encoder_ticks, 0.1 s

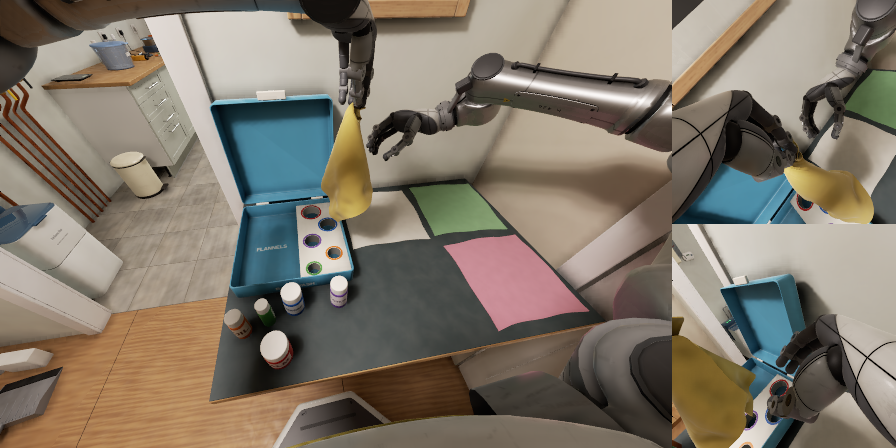R joints 77 83 -69 102 148 -43 10, 621 -230 270, -32 75 -58, 92 39 1, 39, tips 14 23 134, 25 78 135, 7 78 136, -11 79 132. L joints 113 34 -67 107 80 -81 75, 556 -143 408, 5 -3 -100, -89 45 -6, 0, tips 19 -50 132, 25 -58 135, 6 -58 135, -11 -54 131. Torso joints 693. Base. Head -12 46. Camera 135 -19 542, 68 -14 -72, -20 -98 0
2924,2991,1267,3203,3732,1559,2167,39,14,23,134,25,78,135,7,78,136,-11,79,132,3337,2437,1286,3267,2957,1126,2906,0,19,-50,132,25,-58,135,6,-58,135,-11,-54,131,693,0,0,2048,1916,2569

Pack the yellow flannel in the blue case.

2924,2995,1266,3213,3730,1565,2171,50,13,18,134,25,84,135,7,84,136,-11,84,131,3328,2441,1293,3266,2961,1142,2869,0,20,-62,126,23,-48,130,6,-52,132,-11,-54,131,693,0,0,2048,1916,2569
